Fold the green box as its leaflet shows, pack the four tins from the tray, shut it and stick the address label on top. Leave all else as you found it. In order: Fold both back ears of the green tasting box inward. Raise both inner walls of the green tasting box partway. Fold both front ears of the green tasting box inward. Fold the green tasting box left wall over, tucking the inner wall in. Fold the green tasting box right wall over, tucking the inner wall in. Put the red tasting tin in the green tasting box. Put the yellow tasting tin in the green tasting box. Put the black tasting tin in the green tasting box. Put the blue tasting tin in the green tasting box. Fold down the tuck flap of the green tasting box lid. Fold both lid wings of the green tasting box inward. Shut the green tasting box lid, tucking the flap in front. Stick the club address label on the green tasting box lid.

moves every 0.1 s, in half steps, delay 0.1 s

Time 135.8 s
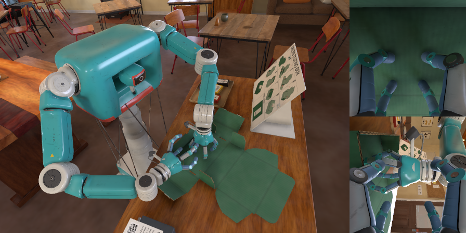C542 R498650371566507575557430457093t500447624i554500623m500553624r447500623e392637339 L516673388500600500494500600062t500539622i536500621m500464622r464500622e526606458

L494398506t500507500i509500500m500491500r491500500
L482400517i506500500m500494500e523444512
R498508501499500498500 L457428538e525456520
L437460555
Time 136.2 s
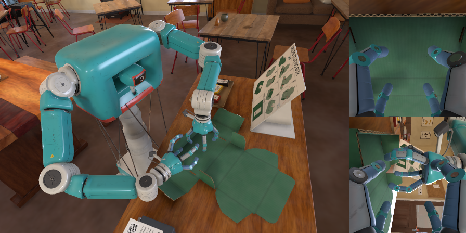C542 R498650371566507575557430457092t500447623i554500623m500553624r447500623e393637339 L514656390500600500494500600085t500549623i549500623m500451623r451500623e530596460

L437490555
Rt500495500 L451516543
Rt500495500 L472550524
Rt500495499 L494576506
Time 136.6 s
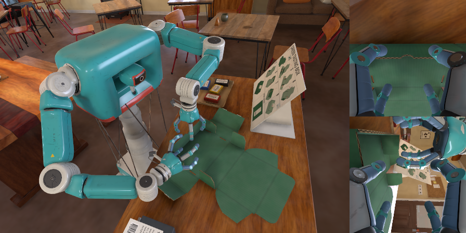C542 R498650371566507575557430456092t500448623i554500623m500553624r447500623e393637339 L502653401501600500494500600087t500550623i550500623m500450623r450500623e534595465

L504582495
L508572493
Rt500495499 L506554494
Rt500494499 L504536495501500502500
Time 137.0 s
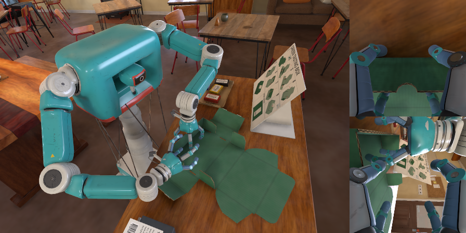C542 R498650371566507575557430456092t500447623i554500623m500553624r447500623e393637339 L502670401500600500494500600087t500550623i550500623m500450623r450500623e532605465

L504516495508500510500
L506510499518500520500
L508506498526500527500m500498501r500500501
Rt500494499 L506506499526500527500m500497501
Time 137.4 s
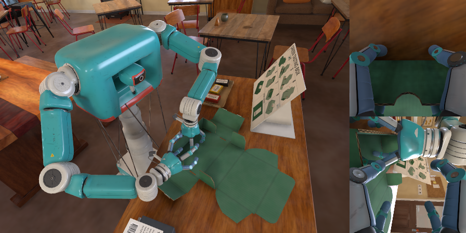C542 R498650371566507575557430457092t500447623i554500623m500553624r447500623e393637339 L502672400494600505494495600085t500550623i550500623m500452622r450500622e530607464

L504510500517500518500r500500502
Lm500496501
Rt500493499
L500516504505500504500m500495501
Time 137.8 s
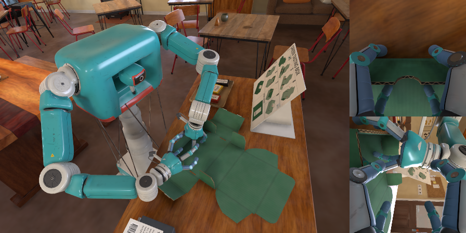C542 R498650371566507575557430457092t500447623i554500623m500553624r447500623e393637339 L503671400483597515496484599085t500550623i550500623m500452623r450500622e528608461

Lr499500502
R500502500
R509476495502502504500 Lm500494501
R518446488505506509500e509486491 Lr498500502
R534436474510508515500t500501501e518478488
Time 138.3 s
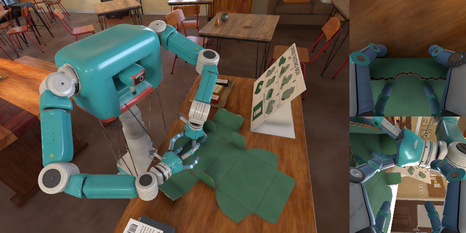C542 R500646370566508574558432455098t500441622i554500623m500553624r447500623e393636338 L503671400483597516496483599085t500550623i550500623m500452623r451500623e528608461

R542446461518512520500t500505501e529466482 Lm500493501
R547450453520514523500
R547456453518512524500 Lm500492501
R553476455517512523500t500502500e545478498 Lr497500501
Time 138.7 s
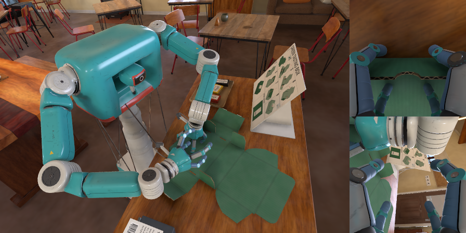C542 R509634362572509569563448442094t500445623i554500623m500553624r447500623e399629335 L503671400483597515496484599085t500550623i550500623m500452623r451500623e528608461

R560500455518514524500t500501500e553490509
R563514456518514524500e560488513 Li500500501m500491500
R562520454518514524500e562482514 Lt500500501
R551536460520514523500 Lm500490500r496500501
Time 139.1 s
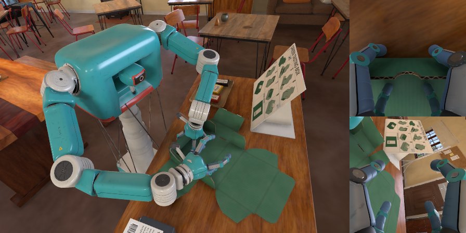C542 R522635352576514563564468430093t500446623i554500623m500553624r447500623e410624335 L503671400483597515496484599085t500550623i551500623m500452624r451500624e528607461

R540552469518512524500
R531564474518512524500
R524566478517514523500 Li498500500m500489500
R507564492510508515500 Lm500489499r495500500
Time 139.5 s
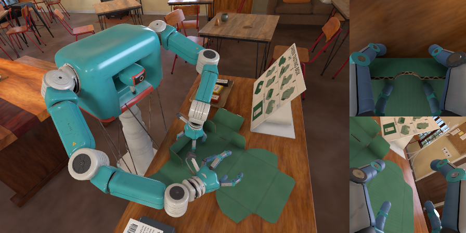C542 R530647345579519558561490421093t500446623i554500623m500553624r447500623e422623340 L503671400483597515496484599086t500551624i551500624m500452624r451500624e528607461

R492554507 Lt500499499
R483530514 Li498500500m500488499
R478502519
R475484521494498497500
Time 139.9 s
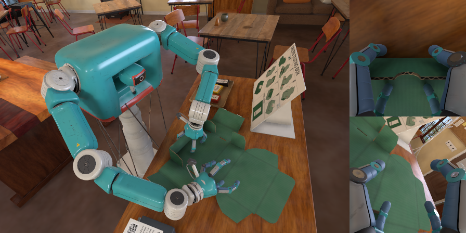C542 R528656347579521557559495420093t500446623i554500623m500553624r447500623e422628344 L503671400483597515496484599085t500550623i550500623m500451623r451500623e528608461

R475474525491492491500 Lm500487499r495500501
R473474529490488490500 Lr494500501
R469476531489488488500
R465478531490488485500 Lm500487500
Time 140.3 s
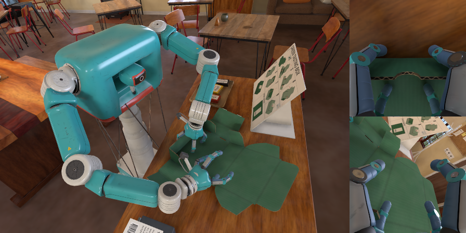C542 R523650351578520560563484424093t500446623i554500623m500553624r447500624e415629340 L503671400483597516496484599086t500550623i550500623m500450623r450500623e528608461

R462482530491488484500r498500499
R462486530493492483500 Lt500500501i499500500
R463490532495494482500
R459494534492490482500r497500499 Lr493500501
